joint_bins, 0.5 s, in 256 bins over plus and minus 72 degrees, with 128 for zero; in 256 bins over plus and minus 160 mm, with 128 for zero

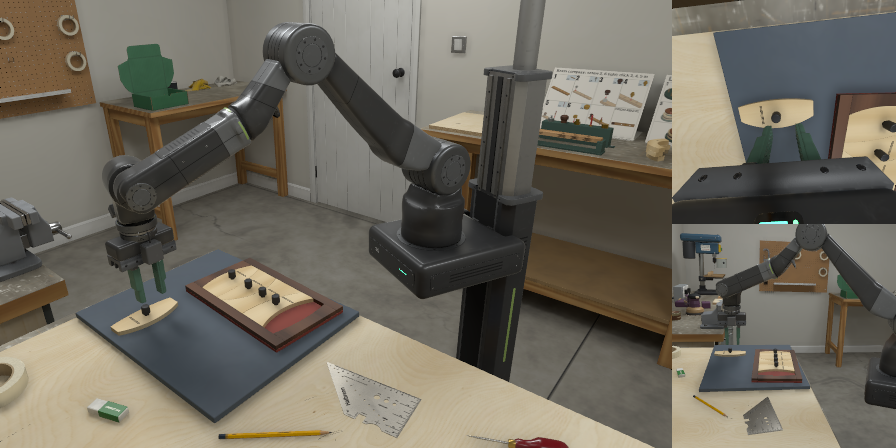R joints -8 59 55 0 66 72, 714 26 88, -1 0 -100, -90 -43 1, 32. Torso joints 508. Camera 721 930 594, -37 -84 -41, -91 41 -2

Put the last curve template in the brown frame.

129 132 123 128 130 126 75 128
